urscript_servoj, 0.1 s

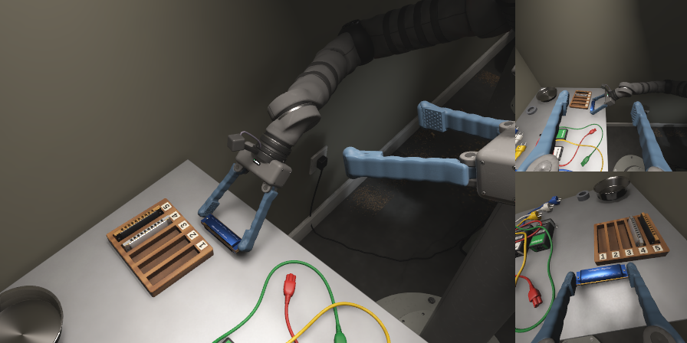R joints 48 33 -62 106 -156 63 10, 609 -15 34, 56 52 -65, 64 -77 -7, 101. L joints 64 59 -15 143 -116 91 -4, 404 144 415, 60 -67 -44, -78 -61 -13, 124. Camera 581 521 805, -4 -66 -75, -100 7 -1
servoj([0.8368, 0.5846, -1.0771, 1.8557, -2.7300, 1.0968, 0.1804]) # right
rq_move(48) # right
servoj([1.1095, 1.0361, -0.2587, 2.4966, -2.0201, 1.5906, -0.0747]) # left
rq_move(0) # left

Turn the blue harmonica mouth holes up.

servoj([0.8607, 0.5854, -1.0117, 1.9064, -2.7093, 1.2262, 0.3101]) # right
rq_move(70) # right
